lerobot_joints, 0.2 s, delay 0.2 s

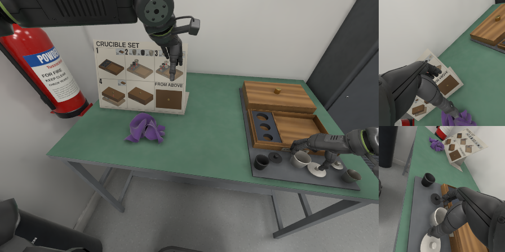R joints 123 85 -128 116 110 -52 -33, 435 -308 69, 0 0 -100, 57 82 0, 66, tips 13 0 104, 20 78 105, 5 79 105, -8 34 56, -18 33 50. L joints 135 33 -116 98 94 -68 63, 556 117 270, 0 0 -100, -100 0 0, 81, tips 13 10 103, 18 -89 104, 3 -90 105, -11 -90 102, -24 -88 86. Torso joints 603. Base. Camera 132 11 475, 69 11 -72, 15 -99 0
{"right_j1.pos": 123.2, "right_j2.pos": 84.7, "right_j3.pos": -128.2, "right_j4.pos": 115.6, "right_j5.pos": 109.6, "right_j6.pos": -51.6, "right_j7.pos": -33.3, "right_grip.pos": 82, "right_thumb_x.pos": 12.7, "right_thumb_y.pos": -0.2, "right_thumb_z.pos": 104.4, "right_index_x.pos": 19.8, "right_index_y.pos": 78.5, "right_index_z.pos": 105.5, "right_middle_x.pos": 5.4, "right_middle_y.pos": 78.6, "right_middle_z.pos": 105.3, "right_ring_x.pos": -8.4, "right_ring_y.pos": 33.9, "right_ring_z.pos": 55.7, "right_little_x.pos": -18.2, "right_little_y.pos": 33.2, "right_little_z.pos": 50.4, "left_j1.pos": 134.9, "left_j2.pos": 33.2, "left_j3.pos": -116.3, "left_j4.pos": 98.1, "left_j5.pos": 93.8, "left_j6.pos": -67.5, "left_j7.pos": 62.7, "left_grip.pos": 100, "left_thumb_x.pos": 12.6, "left_thumb_y.pos": 10.4, "left_thumb_z.pos": 103.3, "left_index_x.pos": 17.7, "left_index_y.pos": -89.1, "left_index_z.pos": 104.2, "left_middle_x.pos": 3.3, "left_middle_y.pos": -89.6, "left_middle_z.pos": 105.2, "left_ring_x.pos": -10.5, "left_ring_y.pos": -90.1, "left_ring_z.pos": 102.1, "left_little_x.pos": -23.7, "left_little_y.pos": -87.9, "left_little_z.pos": 85.7, "t1.pos": 603.3, "forward.pos": 0.0, "left.pos": 0.0, "turn_left.pos": 0.0}

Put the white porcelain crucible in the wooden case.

{"right_j1.pos": 115.2, "right_j2.pos": 80.3, "right_j3.pos": -121.5, "right_j4.pos": 110.2, "right_j5.pos": 112.1, "right_j6.pos": -50.4, "right_j7.pos": -35.5, "right_grip.pos": 83, "right_thumb_x.pos": 12.8, "right_thumb_y.pos": -0.4, "right_thumb_z.pos": 104.1, "right_index_x.pos": 19.8, "right_index_y.pos": 79.0, "right_index_z.pos": 104.9, "right_middle_x.pos": 5.4, "right_middle_y.pos": 78.8, "right_middle_z.pos": 105.3, "right_ring_x.pos": -8.5, "right_ring_y.pos": 33.9, "right_ring_z.pos": 54.9, "right_little_x.pos": -18.1, "right_little_y.pos": 33.2, "right_little_z.pos": 50.5, "left_j1.pos": 134.9, "left_j2.pos": 33.2, "left_j3.pos": -116.3, "left_j4.pos": 98.2, "left_j5.pos": 93.7, "left_j6.pos": -67.5, "left_j7.pos": 62.7, "left_grip.pos": 100, "left_thumb_x.pos": 12.6, "left_thumb_y.pos": 10.4, "left_thumb_z.pos": 103.3, "left_index_x.pos": 17.7, "left_index_y.pos": -89.1, "left_index_z.pos": 104.2, "left_middle_x.pos": 3.3, "left_middle_y.pos": -89.6, "left_middle_z.pos": 105.2, "left_ring_x.pos": -10.5, "left_ring_y.pos": -90.1, "left_ring_z.pos": 102.1, "left_little_x.pos": -23.7, "left_little_y.pos": -87.9, "left_little_z.pos": 85.7, "t1.pos": 603.7, "forward.pos": 0.0, "left.pos": -0.2, "turn_left.pos": 0.0}
